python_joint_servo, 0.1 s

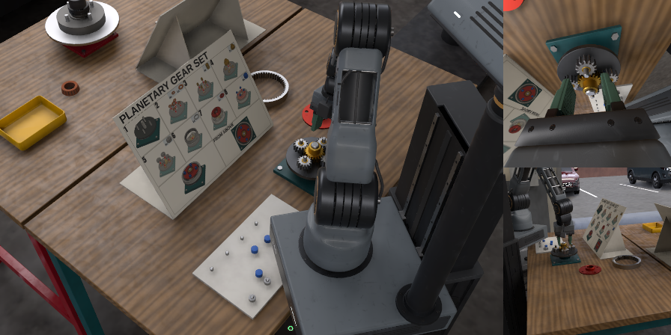R joints 107 29 116 10 47 26, -26 -357 117, 18 16 -97, -64 77 1, 44. Torso joints 586. Base. Camera 379 639 1189, -14 -64 -76, -98 20 0
arm.servo_j([1.873, 0.511, 2.028, 0.172, 0.822, 0.447])
arm.gripper.move(0.044)
torso.move(0.586)
base.move(0.000, 0.000, 0.000)

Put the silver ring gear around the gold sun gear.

arm.servo_j([1.872, 0.499, 2.023, 0.169, 0.841, 0.451])
